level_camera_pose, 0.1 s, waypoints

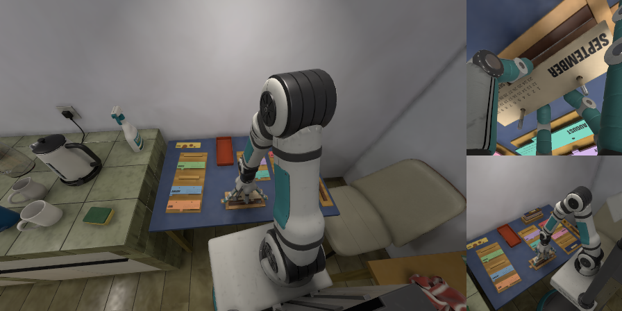R 60 789 395, -1 100 -1, -7 1 100, 49, tips 0 -33 147, 102 -33 138, 19 25 147, -20 26 147, -101 -33 139. Base. Camera 844, 0 77 64, 100 0 0
R515697349499600499493501600049t500500500i500500500m500500500r500500500l500500500 B500500500

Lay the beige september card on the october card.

R515702349499600499492501600034t500507498i502500499m499494498r500496499
